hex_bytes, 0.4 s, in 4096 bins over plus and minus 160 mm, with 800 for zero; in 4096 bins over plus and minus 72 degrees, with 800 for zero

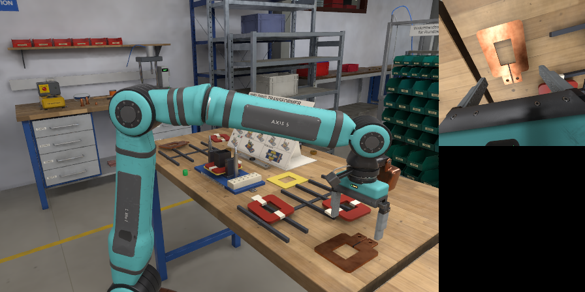R 325 428 662, 0 100 1, -54 -1 84, 110. Base. Camera 495, -1 31 95, 100 3 0

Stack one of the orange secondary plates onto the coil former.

7FB7E283E800800800000800800800
